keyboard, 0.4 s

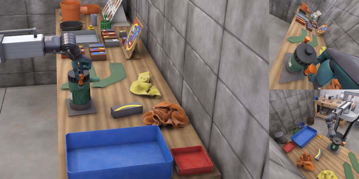R -248 775 1633, 1 100 -2, 36 1 93, 7, tips 15 28 122, 15 67 123, 7 32 71, -8 29 64, -17 31 56. Base. Camera 990, 1 46 89, 100 -1 0

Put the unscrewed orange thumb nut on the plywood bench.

> r4 i1 q18 x7
